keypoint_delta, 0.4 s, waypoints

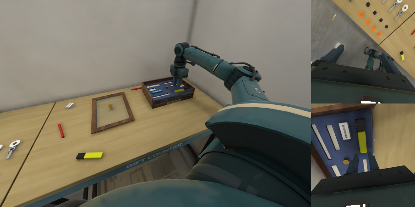R 134 332 585, 0 100 1, 48 1 -87, 28. L -594 149 -51, 0 100 0, 63 0 77, 110. Base. Head -38 39. Camera 436, 0 64 77, 100 0 0

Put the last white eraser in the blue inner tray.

R418492471478500473521500521 L500500500500501500499500500 B500500500 E499500
